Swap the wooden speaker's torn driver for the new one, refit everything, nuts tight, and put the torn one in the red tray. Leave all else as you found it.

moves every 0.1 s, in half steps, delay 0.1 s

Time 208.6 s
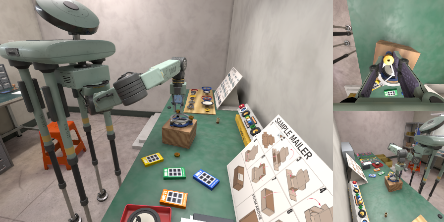C524 R512595471500600500597500474024e466543395

R501500504500612500500e504506499
R501500504500608500500e505504503
R501500504499608498500e500498500
R501500502499608498500e500500500
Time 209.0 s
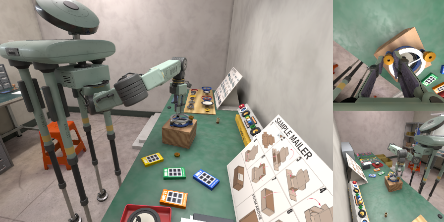C524 R512595472499600500547500412024e467544395

R501500502502610499500e498498501
R501500502500612500500e500500500
R501500502500610500500e500498500
R501500502500610500500e502502499
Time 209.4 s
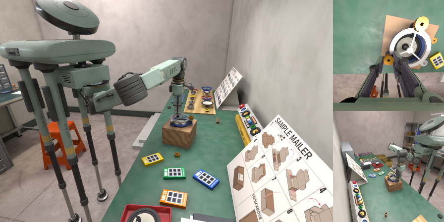C524 R512595472500600500467500406024e466544395

R501500502500608500500e498498501
R501500502500612500500e500500500
R501500502500610500500e500498500
R501500502500610500500
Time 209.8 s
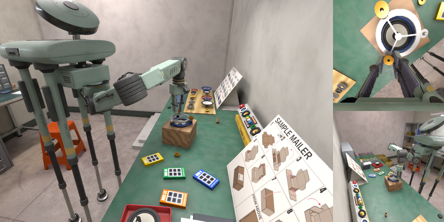C524 R513595472500600500409500459024e466544395

R501500502500600500500
R501500502500566500500
Re497494503
R501500502500504500500
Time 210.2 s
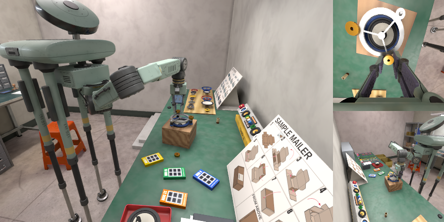C524 R513595472500600500401500517024e464538396

hold
hold
R500500500500500500500
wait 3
R501500502500484500510
